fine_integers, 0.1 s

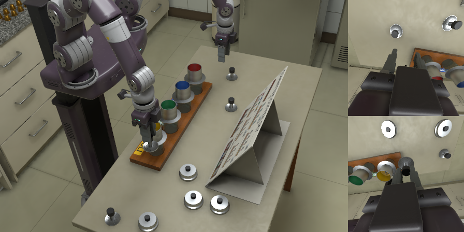R 372 -284 211, 0 -1 -100, 0 -100 1, 23. L 415 314 142, -1 -1 -100, 0 -100 1, 47. Base. Camera 892 -1071 1137, -35 65 -67, 91 42 -7
37207,-28448,21122,31305,42,48,2327,41491,31370,14171,31294,-69,-183,4723,0,0,0

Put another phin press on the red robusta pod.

36561,-23126,21969,31426,63,-43,1166,43585,34659,10898,31393,-62,-79,4723,-2,-9,0
